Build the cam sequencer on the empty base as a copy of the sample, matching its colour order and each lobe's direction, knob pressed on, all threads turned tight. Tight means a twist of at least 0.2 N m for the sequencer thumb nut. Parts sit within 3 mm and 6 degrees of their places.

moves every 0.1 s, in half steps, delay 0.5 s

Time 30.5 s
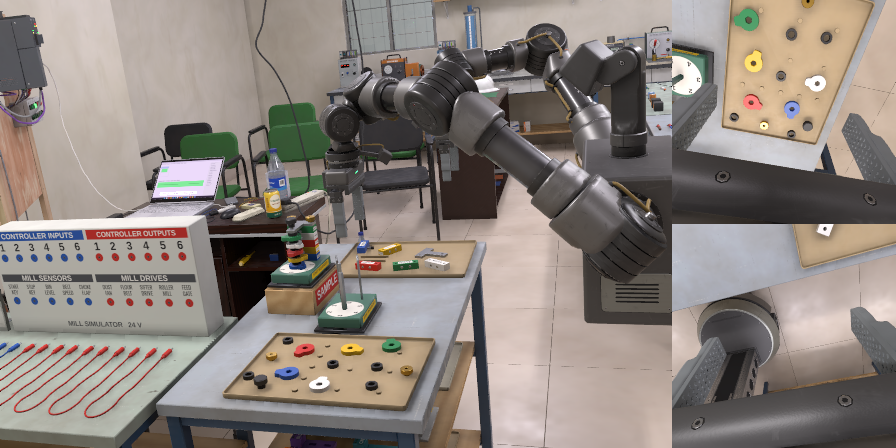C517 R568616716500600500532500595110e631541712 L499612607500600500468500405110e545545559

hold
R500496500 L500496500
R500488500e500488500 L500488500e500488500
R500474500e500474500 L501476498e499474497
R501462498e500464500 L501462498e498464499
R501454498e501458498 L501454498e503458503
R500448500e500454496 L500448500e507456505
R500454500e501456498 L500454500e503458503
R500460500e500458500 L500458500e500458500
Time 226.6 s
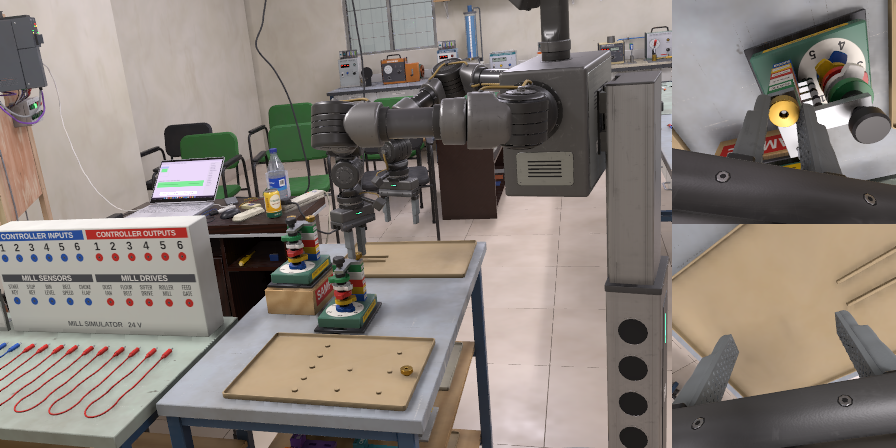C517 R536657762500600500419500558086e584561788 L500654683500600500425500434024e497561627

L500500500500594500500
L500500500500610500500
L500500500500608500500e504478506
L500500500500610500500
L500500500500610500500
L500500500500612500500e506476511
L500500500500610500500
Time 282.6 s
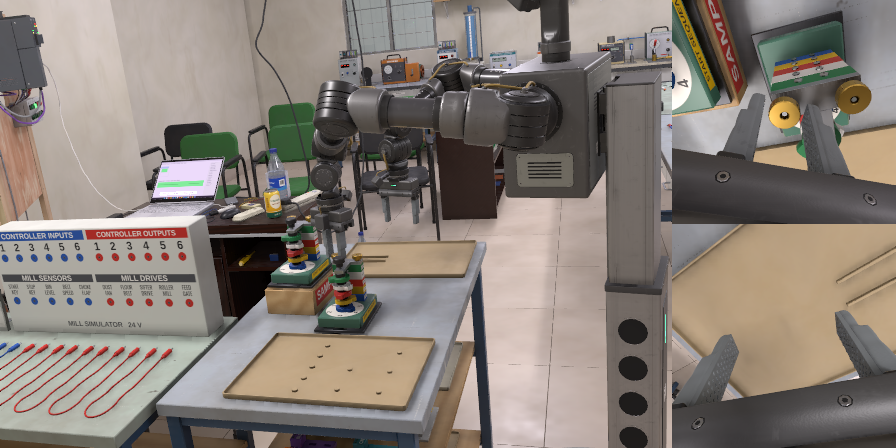C517 R536657762500600500419500558086e584561788 L487654687500600500585500447034e499556635

L500500500500390500500
L502500501499388502500e501498503
L502500501499388502500e501498503
L500498500500390500500e500494500
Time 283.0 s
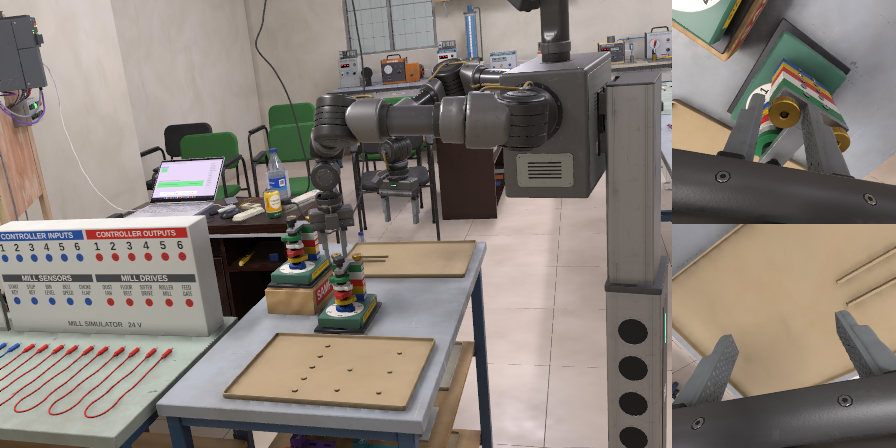C517 R536657762500600500419500558086e584561788 L487654687500600500597500526034e498562632

L500500500500388500500
L500500500500390500500e500498500
L501500498500388500500e500496500
L500498500500390500500e500498500
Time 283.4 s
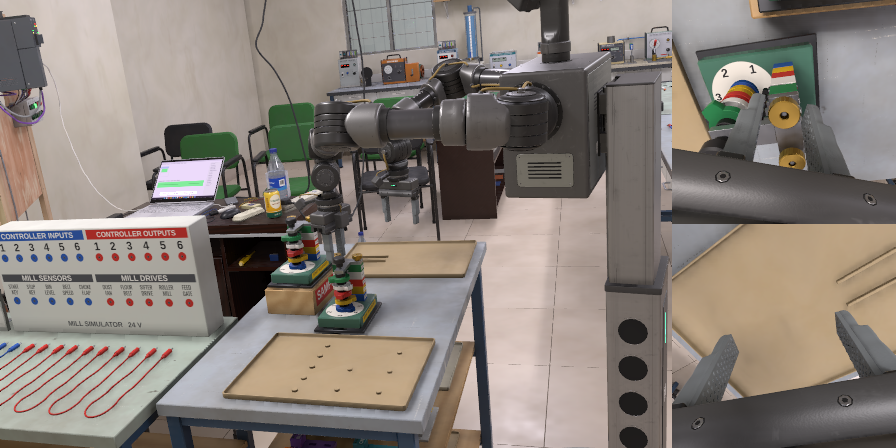C517 R536657762500600500419500558086e584561788 L487654687500600500546500589034e498562632

L500500500500390500500e500502500
L501500498500388500500e500498500
L500498500500390500500e501492503
L500500500500390500500
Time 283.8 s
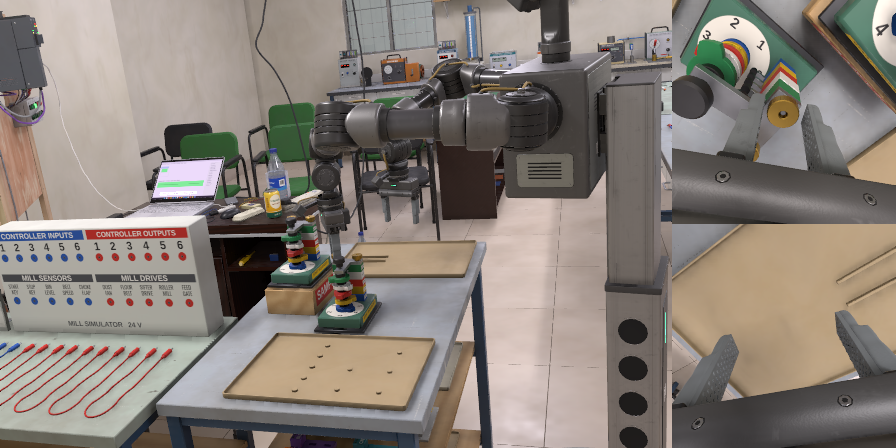C517 R536658762500600500419500558086e584561788 L487655687500600500465500594034e498562632

L502500501500388500500e500504500
L500500500500388500500e500500500
L500500500500390500500e501492503
L500500500500390500500
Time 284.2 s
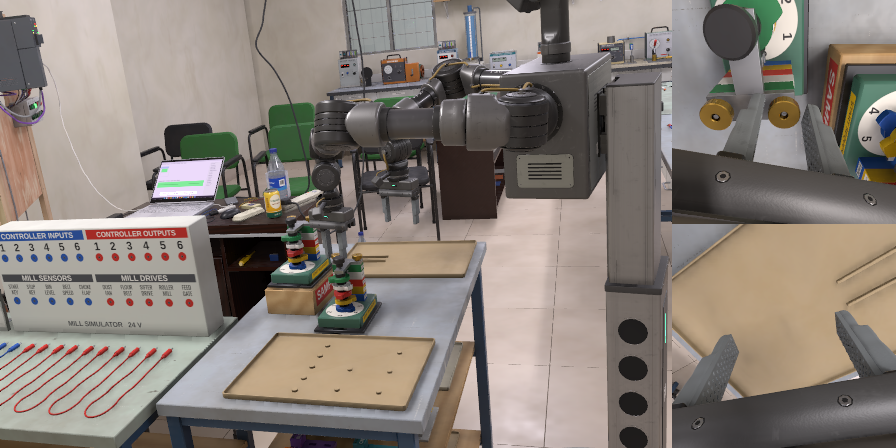C517 R536657762500600500419500558086e584560788 L487654687500600500407500538034e498561632

L500498500500414500500
L501500498500458500500
hold
hold
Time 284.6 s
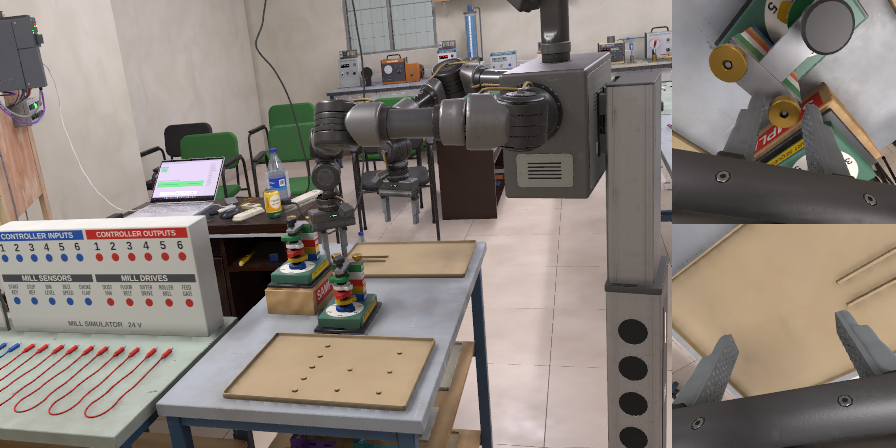C517 R536658762500600500419500558086e584561788 L487654688500600500410500456034e498562633

L500500500500502500475
hold
hold
hold
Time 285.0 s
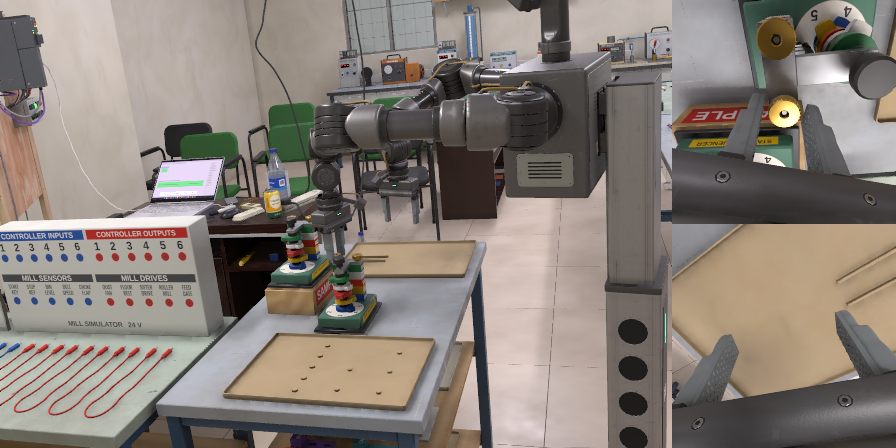C517 R536657762500600500419500558086e584561788 L487654687500600500442500419034e498564632

hold
hold
L500500500500546500500
L500500500500592500500e501476503
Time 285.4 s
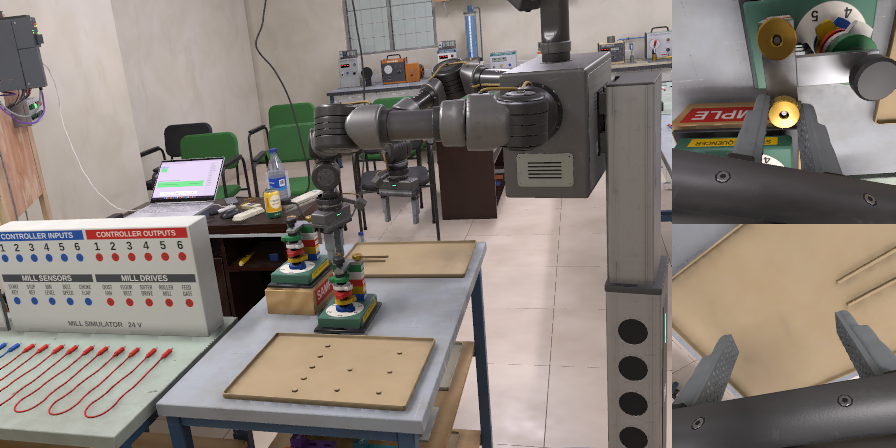C517 R536657762500600500419500558086e584561788 L487654687500600500441500419025e498564632

L500500500500610500500
L500500500500610500500
L500500500500610500500e505472509
L500500500500610500500
L500500500500612500500
L500500500500610500500
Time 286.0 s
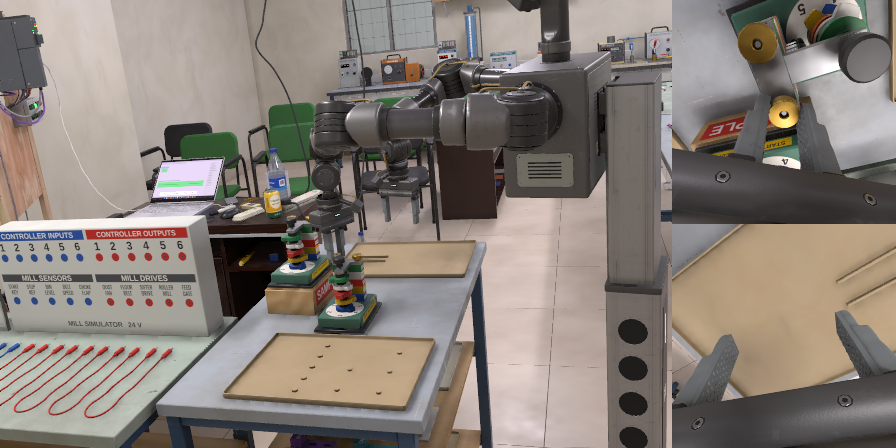C517 R536657762500600500419500558086e584561788 L487654687500600500413500451024e498560633

L500500500500610500500
L500500500500610500500e503492503
L500500500500610500500e500500500
L500500500500610500500e499502497
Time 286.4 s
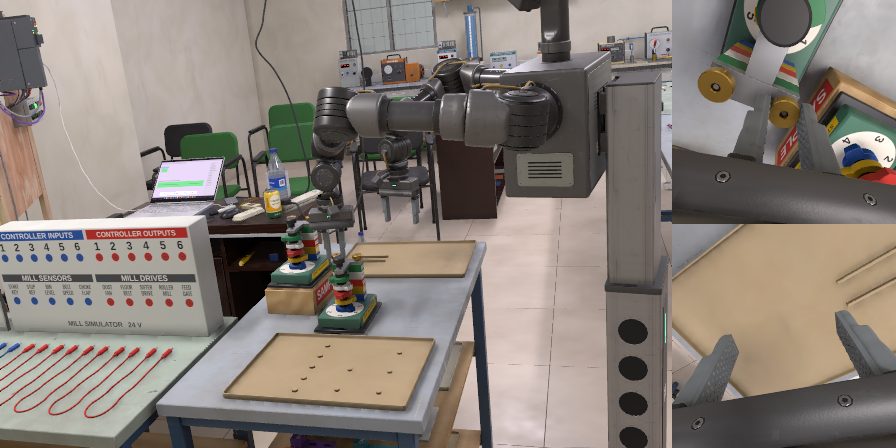C517 R536657762500600500419500558086e584561788 L487654687500600500405500532024e500555635

L500500500500612500500e501498503
L500500500500610500500e501500503
L500500500500610500500e500500500
L500500500500612500500e500500500
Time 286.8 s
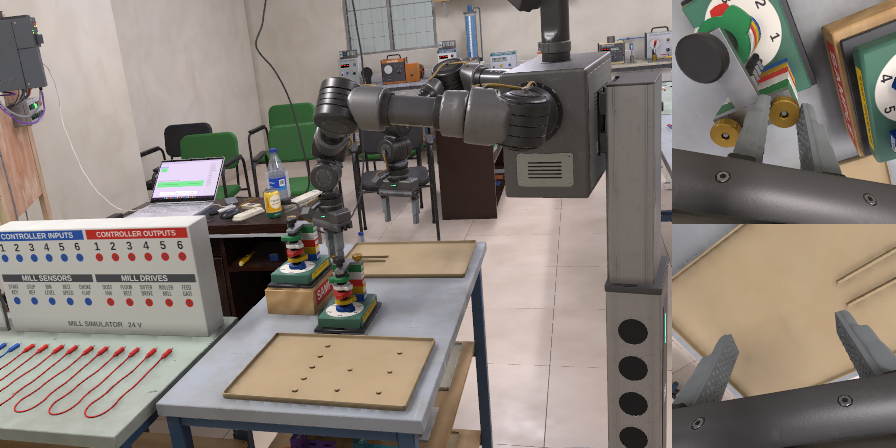C517 R536658762500600500419500558086e584561788 L487654687500600500459500591024e500553636

L500500500500610500500e499502497
L500500500500610500500e499502497
L500500500500612500500e500500500
L500500500500612500500e500500500
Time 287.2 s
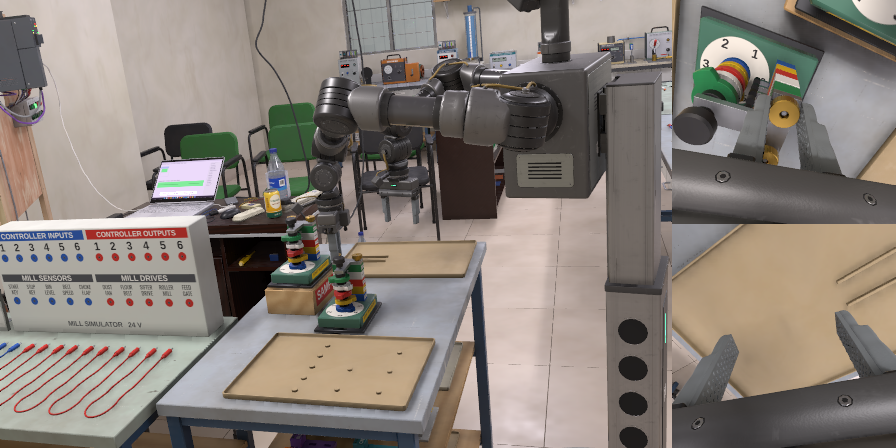C517 R536657762500600500419500558086e584561788 L487655687500600500540500592024e500552636

L500500500500612500500e500500500
L500500500500612500500e500500500
L500500500500612500500e500500500
L500500500500610500500
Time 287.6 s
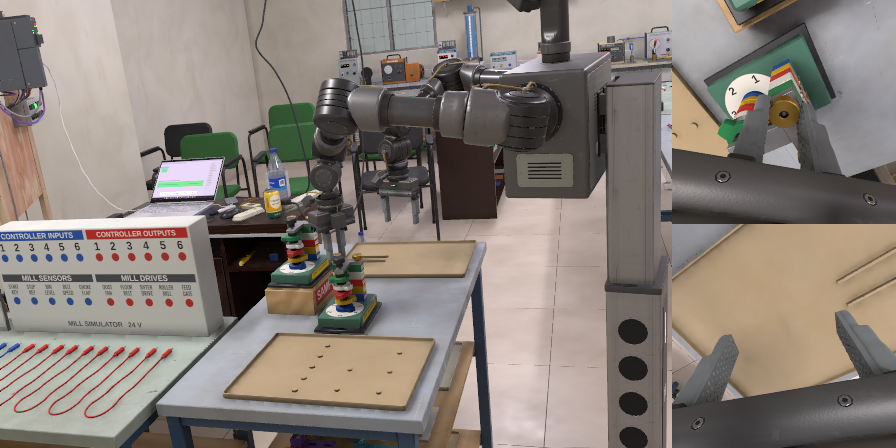C517 R536657762500600500419500558086e584561788 L487655687500600500595500532024e500553636

L500500500500610500500e504488506
L500500500500602500500
L500500500500564500500
hold
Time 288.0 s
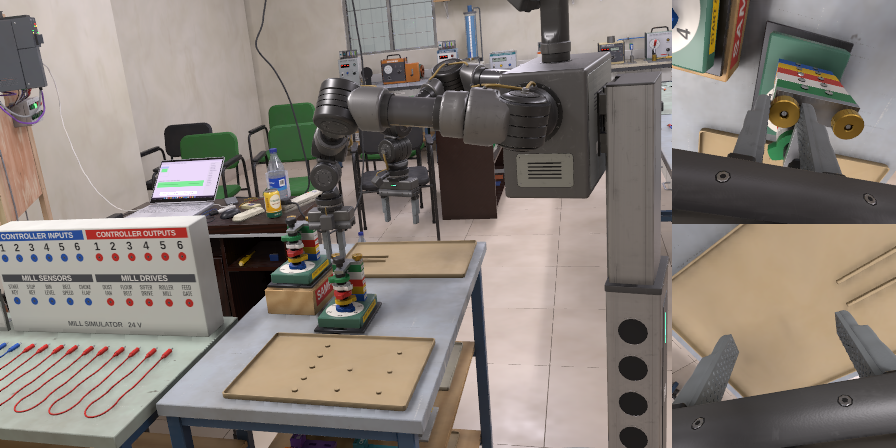C517 R536657762500600500419500558086e584561788 L487655687500600500587500451024e500553636

hold
L500500500500500500500
L500500500500500500510
hold
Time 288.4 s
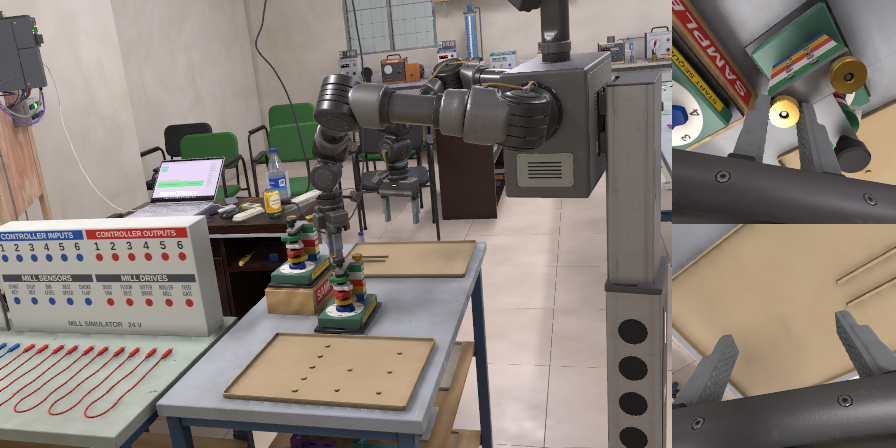C517 R536657762500600500419500558086e584561788 L487655687500600500529500404024e501550638

hold
hold
L500500500500492500500
L500500500500454500500
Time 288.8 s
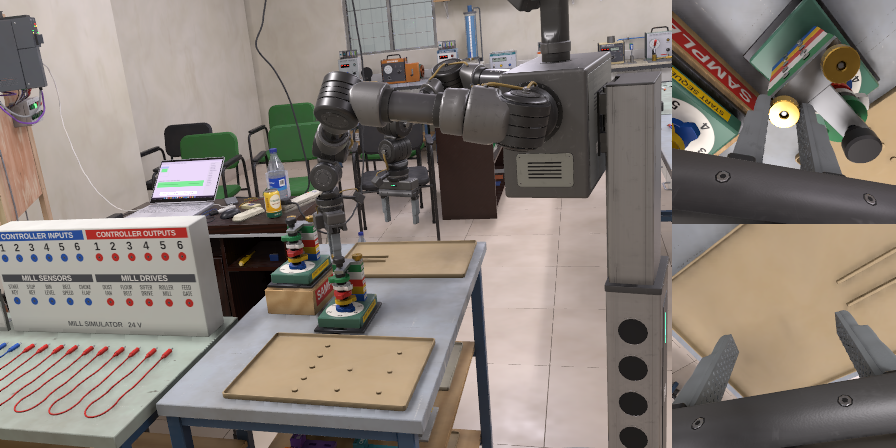C517 R536657762500600500419500558086e584561788 L487655687500600500525500403025e501550638

L501500498500412500500
L500500500500392500500
L500500500500390500500
L500500500500390500500
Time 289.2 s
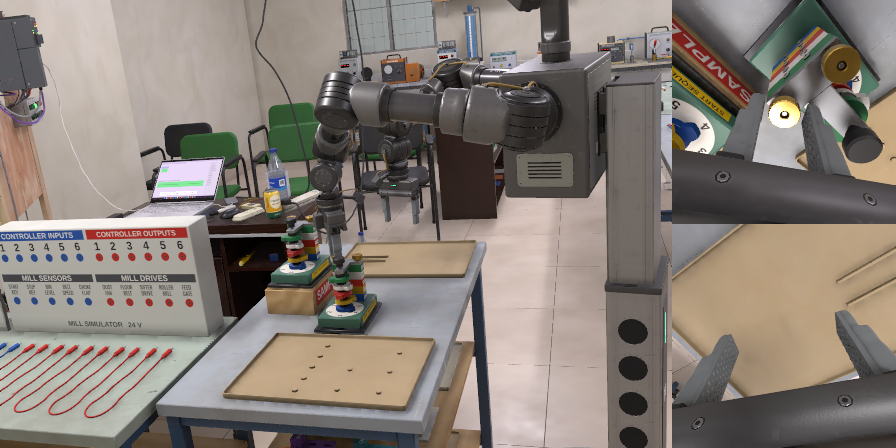C517 R536657762500600500419500558086e584561788 L487655688500600500527500404034e501550638

L502498501500390500500
L502498501500388500500
L501500498500388500500
L500500500499390502500e496518494
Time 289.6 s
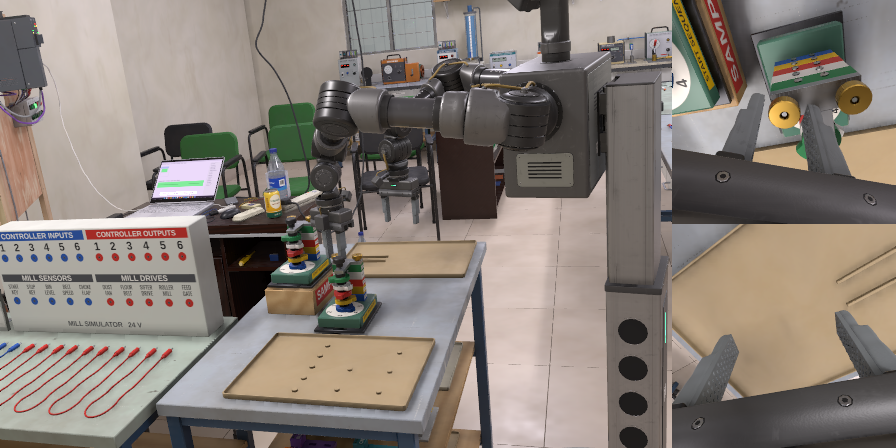C517 R536657762500600500419500558086e584561788 L487655687500600500579500438034e500554636

L500500500499388502500e500508500
L502500501500390500500e500500500
L500500500500390500500e500498500
L500500500500390500500e500500500
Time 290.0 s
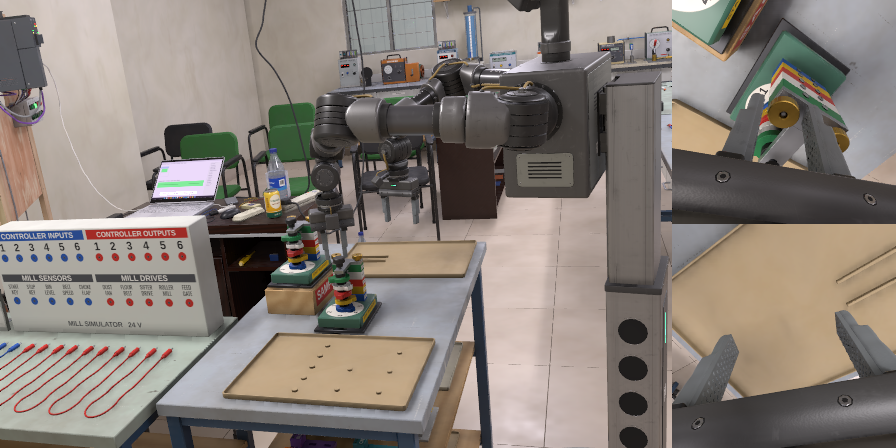C517 R536657762500600500419500558086e584561788 L487654687501600500597499526034e498561633

L500500500500390500500e500502500
L500498500500390500500e500498500
L500500500500388500500e500498500
L500500500500388500500e499502497
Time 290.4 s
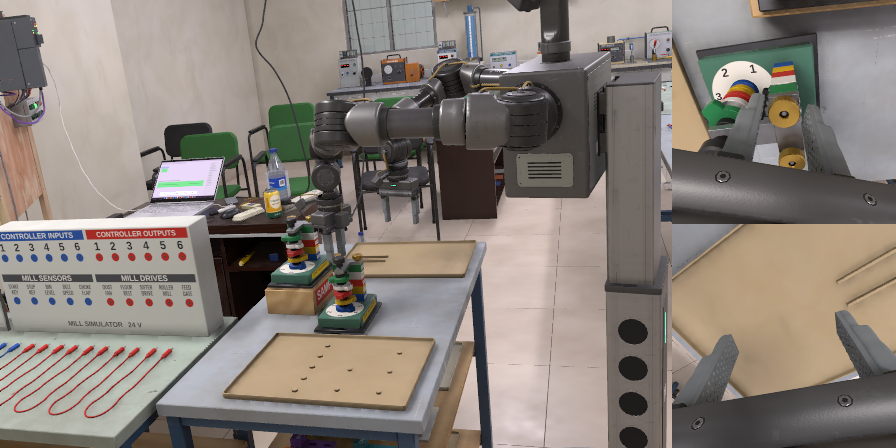C517 R536657762500600500419500558086e584561788 L487655687500600500545500589034e498562632

L502500501500388500500e500500500
L500500500500390500500e501494503
L500500500500388500500
L500500500500388500500e500504500
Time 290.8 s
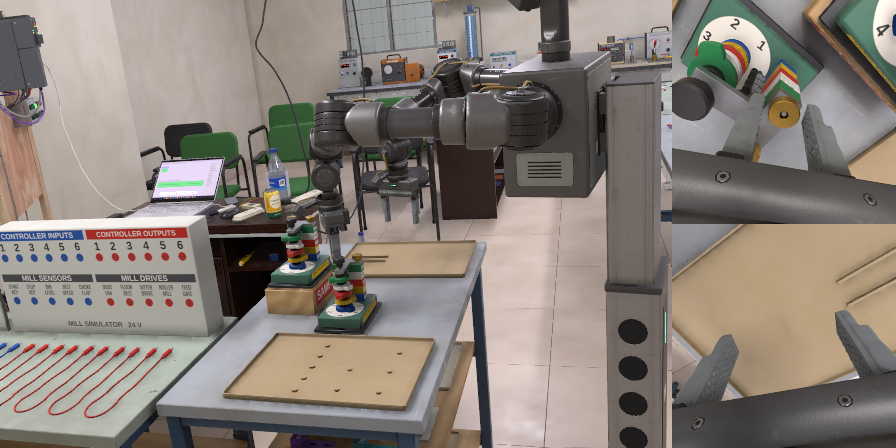C517 R536658762500600500419500558086e584561788 L487655687500600500465500594034e498562632

L501500498500388500500e499498497
L501498498500392500500e503492503
L500498500500396500500
L499498502500434500500
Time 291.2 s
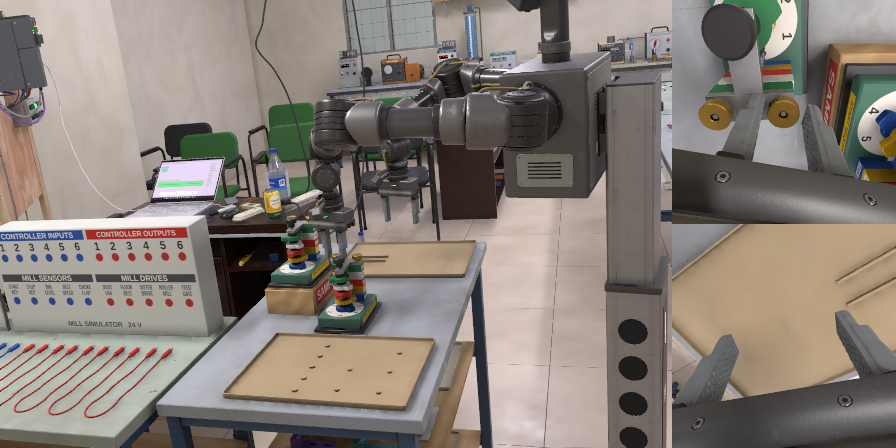C517 R536657762500600500419500558086e584561788 L487655688500600500407500537034e498562632

L501502498
L500500500500496500500
L500500500500500500475
hold
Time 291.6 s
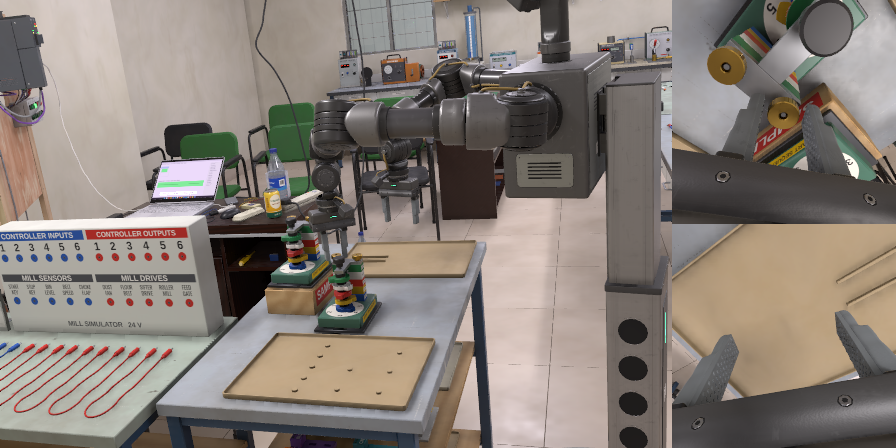C517 R536657762500600500419500558086e584560788 L487654688500600500409500458034e498562632

hold
hold
hold
hold
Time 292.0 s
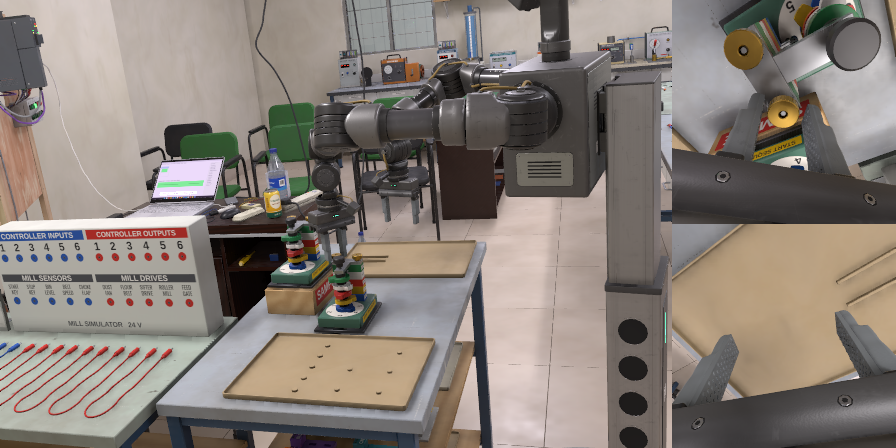C517 R536658762500600500419500558086e584561788 L487655687500600500414500449034e498563632

L500500500500544500500e501484503
L500500500500588500500
L500500500500606500500
L500500500500608500500
L500500500500606500500e506472511
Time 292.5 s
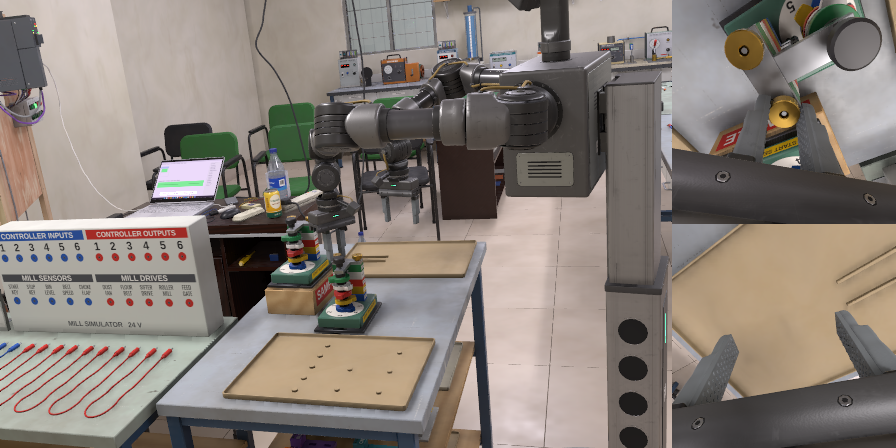C517 R536657762500600500419500558086e584561788 L487655687500600500414500449024e498563632

L500500500500606500500
L500500500500608500500
L500500500500606500500
L500500500500606500500e504488506
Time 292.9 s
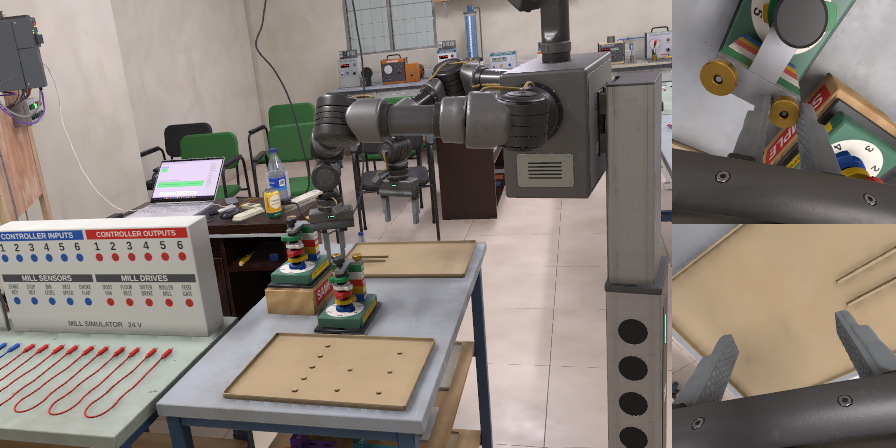C517 R536657762500600500419500558086e584561788 L487655688500600500402500519024e499559634

L500500500500608500500e500500500
L500500500500608500500e500502500
L500500500500608500500e500500500
L500500500500606500500e500500500
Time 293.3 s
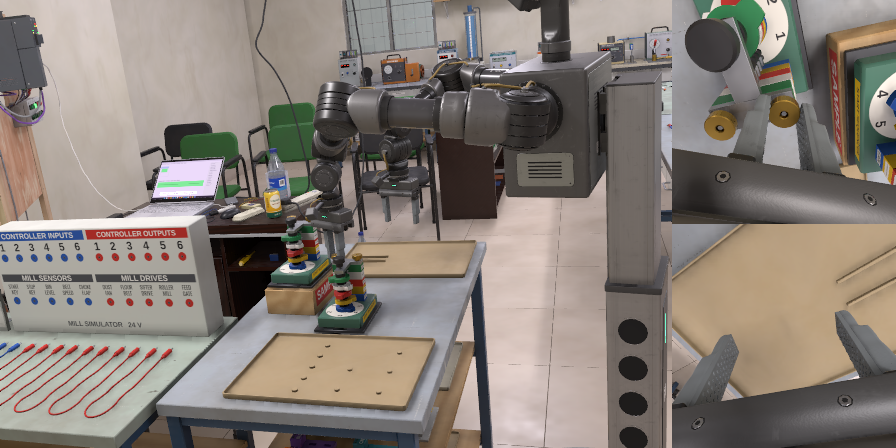C517 R536657762500600500419500558086e584561788 L487655687500600500445500583024e500553636

L500500500500608500500e500498500
L500500500500606500500e500502500
L500500500500606500500e500500500
L500500500500606500500e500500500
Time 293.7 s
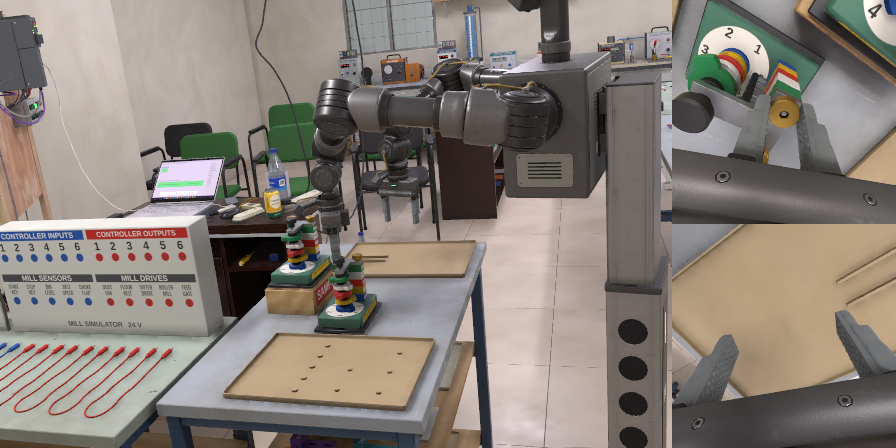C517 R536657762500600500419500558086e584561788 L487655687500600500522500598024e500553636

L500500500500604500500e500500500
L500500500500586500500e499502497
L500500500500572500500
L500500500500560500500e500500500
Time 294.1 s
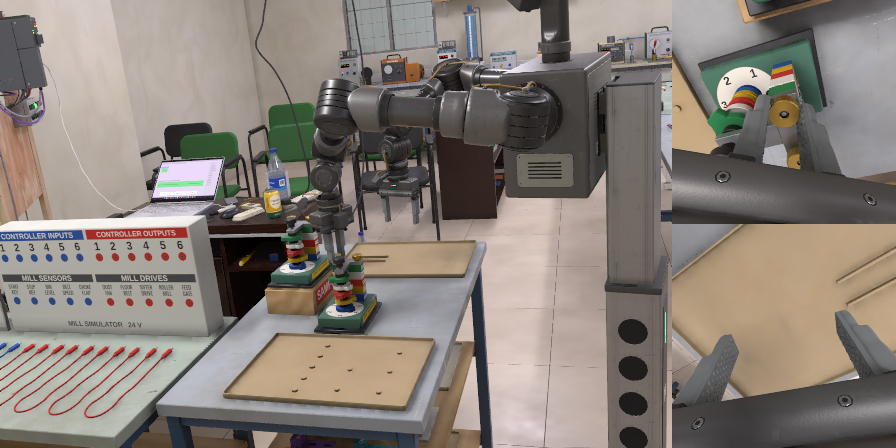C517 R536657762500600500419500558086e584561788 L487655687500600500585500552024e500553636

L500500500500556500500
L500500500500544500500e499502497
L500500500500530500500
L500500500500522500500
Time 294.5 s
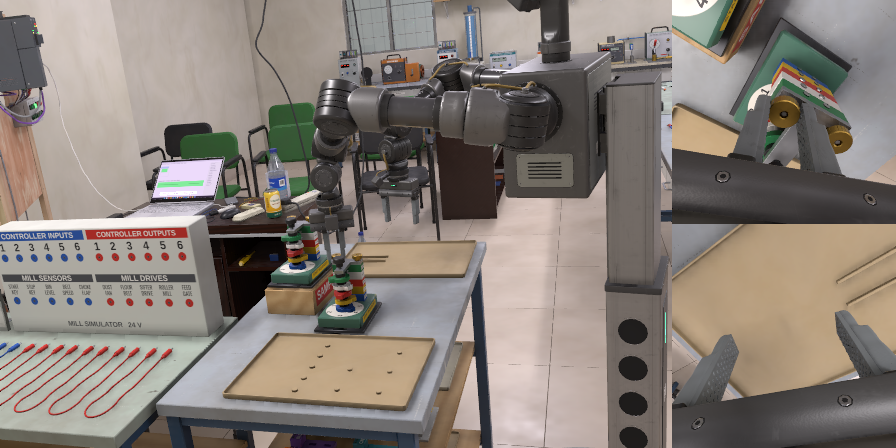C517 R536657762500600500419500558086e584561788 L487655687500600500599500489024e500553636

L500500500500496500500
hold
hold
L501500498500498500500
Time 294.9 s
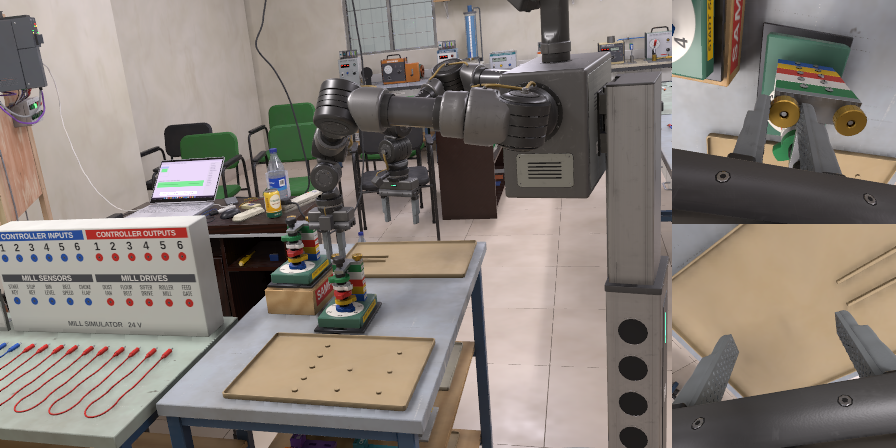C517 R536658762500600500419500558086e584561788 L487655687500600500592500460024e500553636

hold
L501500498500504500500
L501500498500516500500
L501500498500526500500
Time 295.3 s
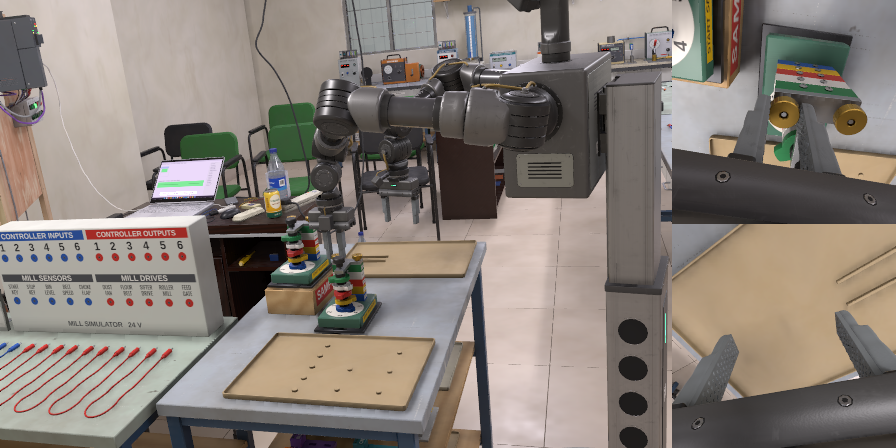C517 R536657762500600500419500558086e584561788 L487655687500600500592500460024e500553636

L501500498500520500500
hold
hold
L500500500500502500512
hold
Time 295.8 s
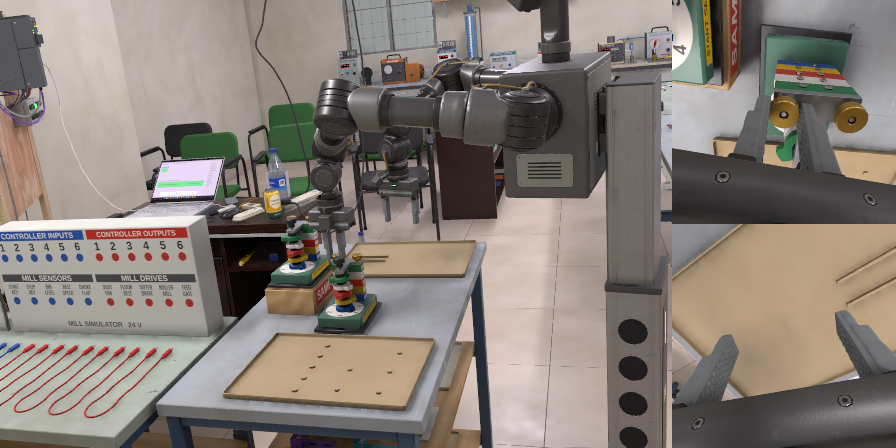C517 R536657762500600500419500558086e584561788 L487655687500600500588500453024e500553636

hold
L500500500500502500500
L500490500
L500462500
L501432498500500500525
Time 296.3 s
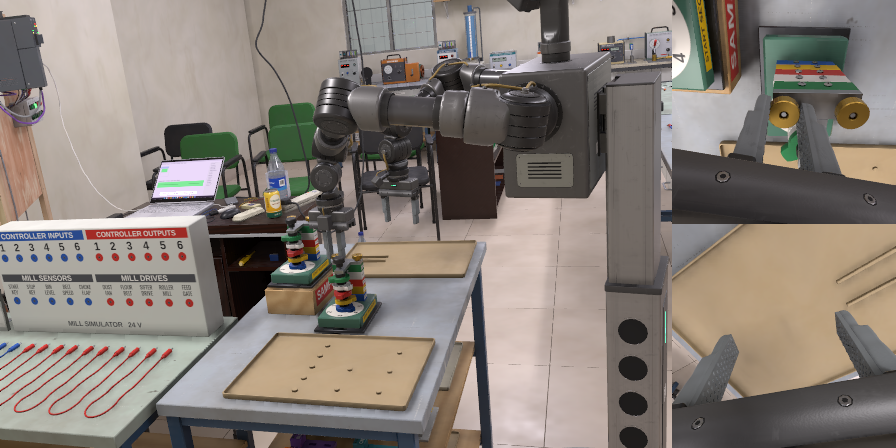C517 R536657762500600500419500558086e584561788 L487655687500600500587500450024e500553636

L502412496
L506404487500500500520
L511410470
L517422451
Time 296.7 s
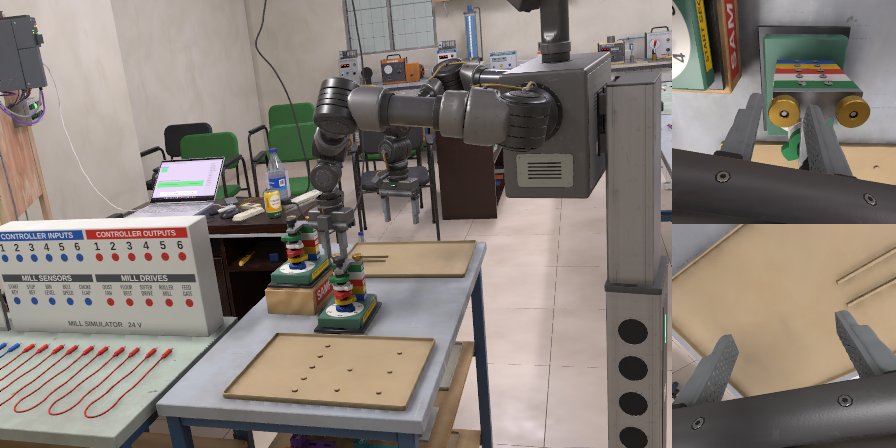C517 R536658762500600500419500558086e584561788 L487653687500600500586500449036e501550636

L522442433
L523462427
L519480441
L512490462
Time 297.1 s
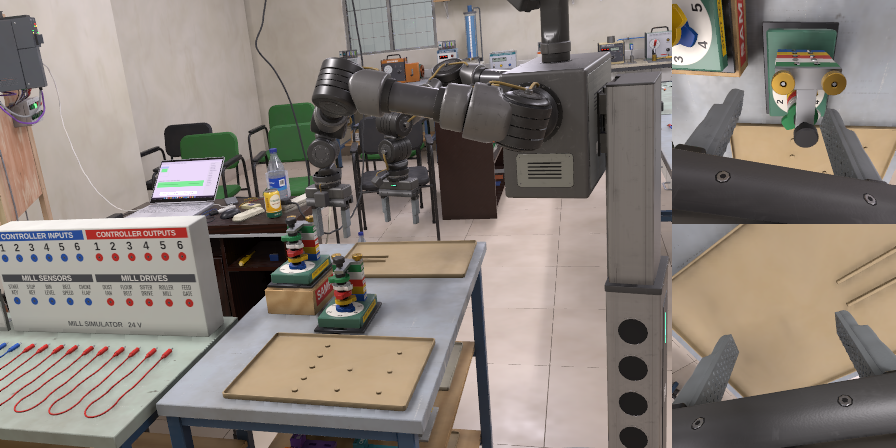C517 R536657762500600500419500558086e584561788 L487637686500600500586500449070e502540632

L505496483
hold
L502500501
Le504492506
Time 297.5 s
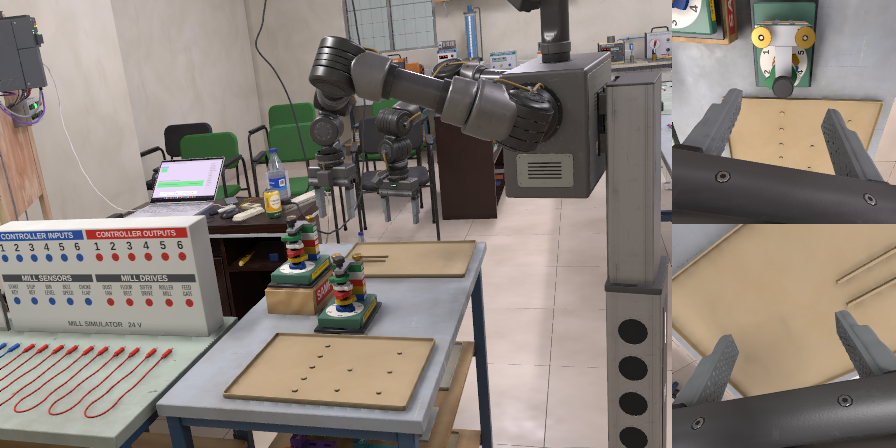C517 R536657762500600500419500558086e584561788 L492623672499600500586501449070e502529614

hold
hold
hold
hold
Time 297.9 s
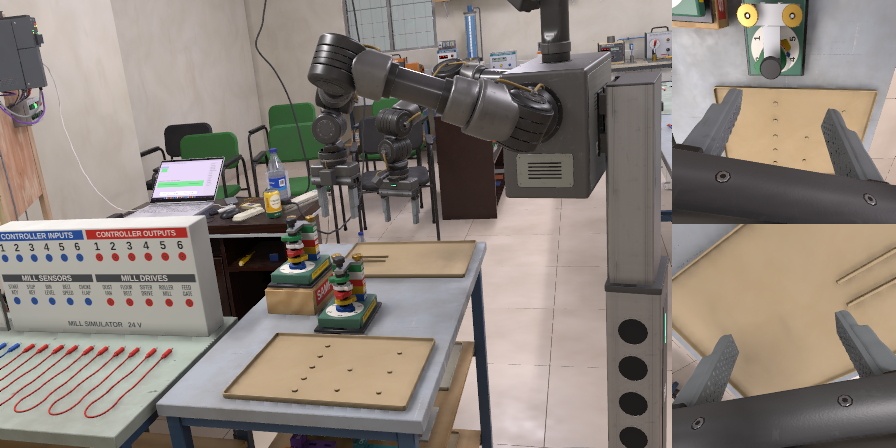C517 R536658762500600500419500558086e584561788 L493622668500600500586500449070e502529612

hold
hold
hold
hold
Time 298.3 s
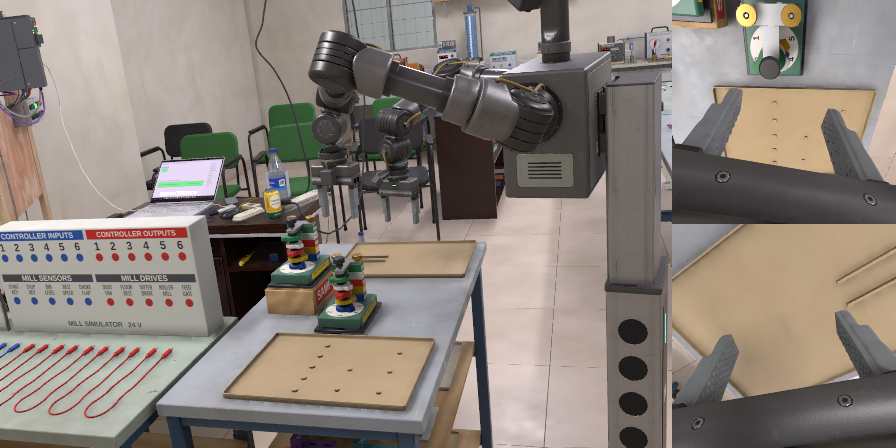C517 R536657762500600500419500558086e584561788 L493622668500600500586500449070e502528612

hold
hold
hold
hold
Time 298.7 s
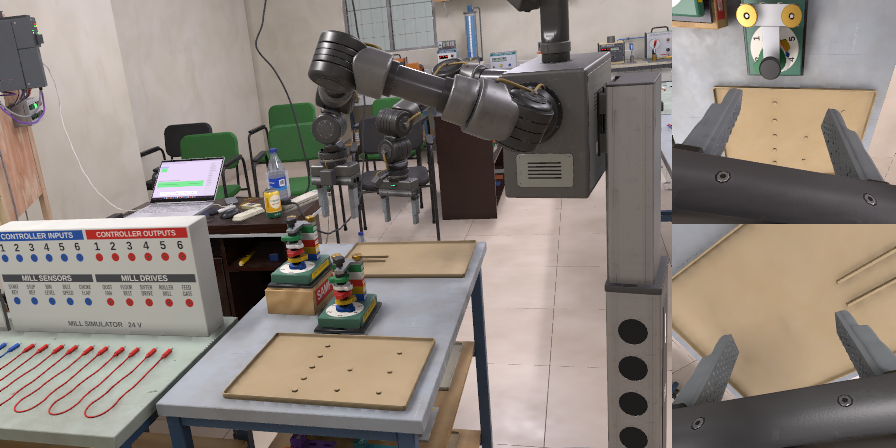C517 R536657762500600500419500558086e584561788 L493622668500600500586500449070e502528612

hold
hold
hold
hold
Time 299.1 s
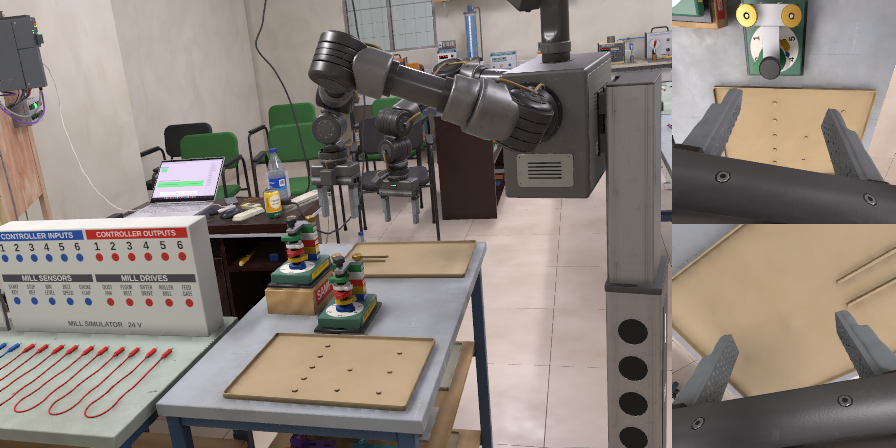C517 R536657762500600500419500558086e584561788 L493622668500600500586500449070e502528612

done
